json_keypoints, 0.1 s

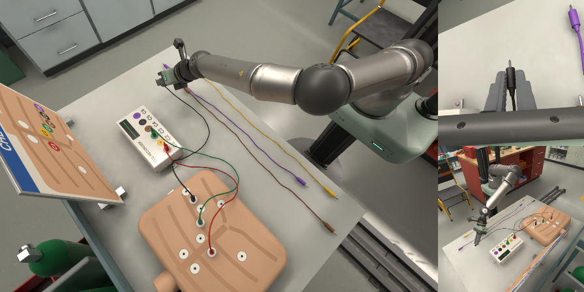R 500 -545 67, 30 -68 -67, -92 -2 -39, 11. Camera 766 24 741, -32 -32 -89, -74 67 2
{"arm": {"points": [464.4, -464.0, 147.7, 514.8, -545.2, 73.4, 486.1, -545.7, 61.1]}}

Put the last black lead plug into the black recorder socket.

{"arm": {"points": [474.6, -456.0, 174.9, 528.6, -531.7, 98.3, 512.1, -528.8, 86.6]}}
